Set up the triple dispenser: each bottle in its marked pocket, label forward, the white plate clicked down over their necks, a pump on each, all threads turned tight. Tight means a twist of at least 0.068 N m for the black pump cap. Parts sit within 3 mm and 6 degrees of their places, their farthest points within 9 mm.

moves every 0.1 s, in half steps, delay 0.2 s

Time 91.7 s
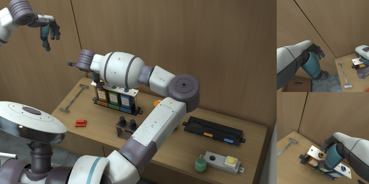C543 R438792580502600497542502591037t522528653i534585654m509585655e526738499 L384731587500600500480500402064t521484653i534400655m509400655e279720524

R500512500t500523494
hold
hold
hold
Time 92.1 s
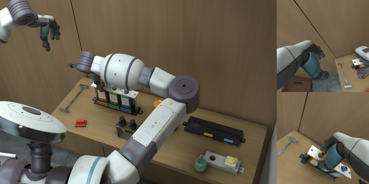C543 R438794580502600497542502591037t522527653i534585654m509585655e526740500 L384731587500600500480500402064t521484653i534400655m509400655e279720524

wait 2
Rt500517496i499491498m500492497
Rt500505499i500497499m500498499
Rt500499500i500501500m500501500
hold
Ri500501500m500501500
Rt500500499i500501500m500501500
Rt500497500i500504500m500504500
Rt500493500i500508500m500508500
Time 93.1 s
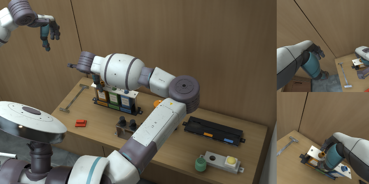C543 R438794580502600497542502591041t522525653i534587654m509587655e526740500 L384731587500600500480500402064t521484653i534400655m509400655e279720524

Rt499494500i500507500
Rt499498500i500504500m500504500
hold
Rt500502500
